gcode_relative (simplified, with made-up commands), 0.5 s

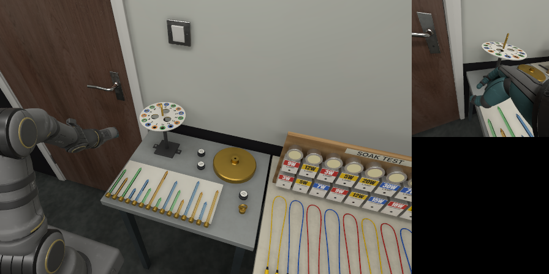R 528 155 166, 39 46 -80, 76 -65 0, 11, tips 13 23 105, 12 56 105, 5 37 62. Base. Camera -36 -402 847, 69 21 -69, 30 -95 1

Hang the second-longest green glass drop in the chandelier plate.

G91 G1 X-100.7 Y-12.6 Z-50.7 A-6.6 B-1.5 C-28.6 S11.8
